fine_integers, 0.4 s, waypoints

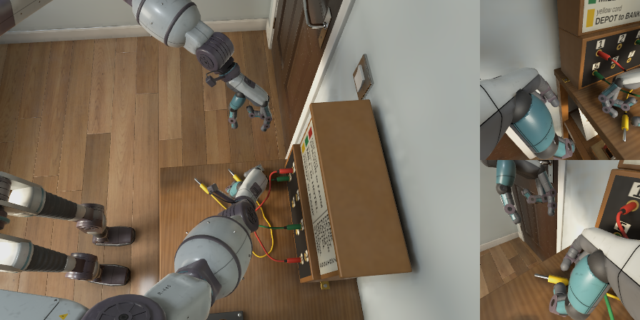R 660 150 5, -31 36 -88, 76 65 0, 14, tips 24 34 133, 26 83 135, 9 54 93. L 684 311 73, -3 -46 -89, -100 7 0, 47, tips 22 -12 153, 21 -104 154, 9 -54 93. Base. Camera 649 -205 1078, 1 37 -93, 100 3 2
66043,14993,476,-11181,-24288,-2809,1425,2393,3397,13329,2560,8285,13506,881,5439,9268,68392,31058,7310,18802,-20127,4539,4673,2158,-1172,15256,2117,-10376,15368,855,-5394,9276,0,0,0

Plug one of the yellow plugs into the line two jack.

66020,14941,-538,-11198,-24280,-2851,1472,2386,3392,13329,2527,8361,13498,883,5441,9279,68396,31041,7287,18798,-20125,4536,4665,2173,-1168,15261,2115,-10367,15368,856,-5451,9223,-2,3,-1
